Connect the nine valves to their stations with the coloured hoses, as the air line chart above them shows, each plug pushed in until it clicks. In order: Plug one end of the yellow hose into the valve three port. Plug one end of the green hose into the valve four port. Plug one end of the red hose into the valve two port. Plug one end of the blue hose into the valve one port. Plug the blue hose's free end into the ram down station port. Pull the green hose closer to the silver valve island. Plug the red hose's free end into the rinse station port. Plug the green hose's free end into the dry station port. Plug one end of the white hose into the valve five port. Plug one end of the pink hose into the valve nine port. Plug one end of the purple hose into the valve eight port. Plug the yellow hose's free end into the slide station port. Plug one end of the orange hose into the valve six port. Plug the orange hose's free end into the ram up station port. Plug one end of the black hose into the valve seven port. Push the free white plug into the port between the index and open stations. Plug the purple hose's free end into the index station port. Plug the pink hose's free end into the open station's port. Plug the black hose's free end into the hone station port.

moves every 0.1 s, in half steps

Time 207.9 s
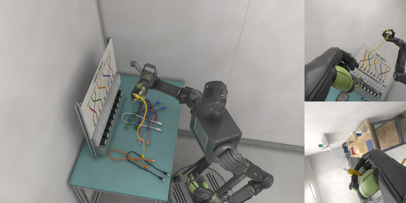C550 R477771480513460409438568461002t518534606i518557608m507545563r490543556l478542551e488838572 L550874425459492591577551539029t515475625i521431625m504431625r488431622l473429609e652894427

R561536542512472505500
R566536557513472509500
R569534575512474513500
R565524591512480517500
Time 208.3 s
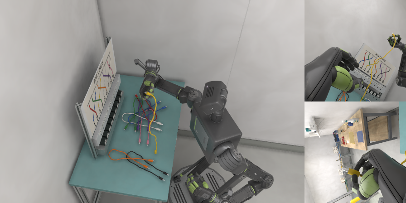C550 R491780492533469411442568455002t518534606i518557608m507545563r490543556l478542551e495844581 L550874425459492591577551539029t515475625i521431625m504431625r488431622l473429609e652894427

R558512601511486522500
R550502608509494524500
R543498608506500525500
R541500607508506527500
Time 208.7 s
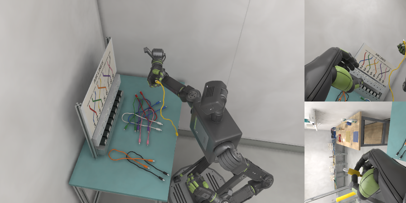C550 R503782516541481411434560456002t518534606i518557608m507545563r490543556l478542551e506848593 L550874425459492591577551539029t515475625i521431625m504431625r488431622l473429609e652894427

R536510591512508526500
R517546535515502516500
R494584468518496505500
R481600432519492492500
